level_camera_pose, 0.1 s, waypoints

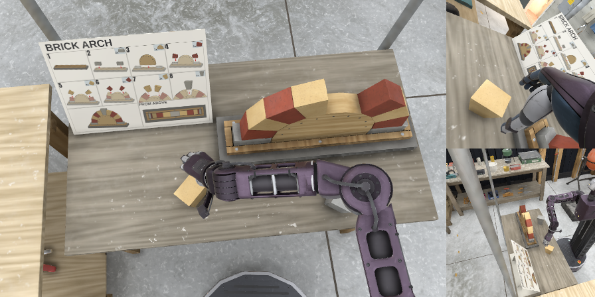R -65 963 247, 3 100 1, -75 1 66, 76, tips 13 -5 104, 18 83 105, 4 83 106, -10 84 103, -23 84 88. Base. Camera 1873, 0 95 32, 100 0 0
R484741312503600501425501566076t500500500i500500500m500500500r500500500l500500500 B500500500

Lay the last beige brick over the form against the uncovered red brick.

R478747308501600499422501563076t500500501
